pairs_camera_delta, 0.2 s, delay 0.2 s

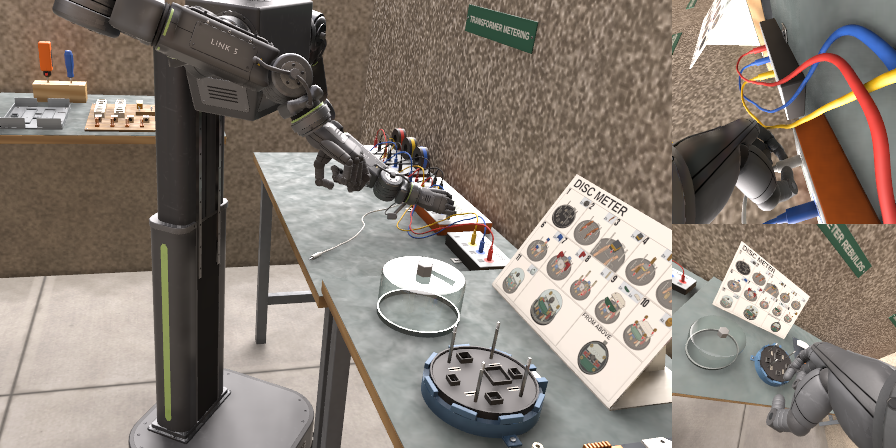R 7 -53 1060, -8 91 40, 98 15 -14, 12, tips 14 22 91, 14 57 92, 5 37 62, -8 34 55, -18 33 50. L 323 -31 1813, 70 24 68, -64 -21 74, 2, tips 14 -28 91, 15 -47 93, 5 -38 53, -9 -36 47, -19 -35 43. Base. Camera 731, 8 -91 -40

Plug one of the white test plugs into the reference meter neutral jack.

R: position x=+0 y=+0 z=+0 rotation rx=+0.0 ry=+0.0 rz=+0.0 grip=-1 thumb thumb_x=+0 thumb_y=-1 thumb_z=+0 index index_x=+1 index_y=+0 index_z=+0 middle middle_x=+0 middle_y=+0 middle_z=+0 ring ring_x=+0 ring_y=+0 ring_z=+0 little little_x=+0 little_y=+0 little_z=+0 | L: position x=-9 y=-4 z=-8 rotation rx=-0.1 ry=+0.0 rz=+0.0 grip=+1 thumb thumb_x=+0 thumb_y=+2 thumb_z=-1 index index_x=-1 index_y=-4 index_z=-2 middle middle_x=+0 middle_y=+1 middle_z=+7 ring ring_x=+1 ring_y=+2 ring_z=+4 little little_x=+2 little_y=+2 little_z=+4 | base forward=+0 left=+0 turn_left=+0.0
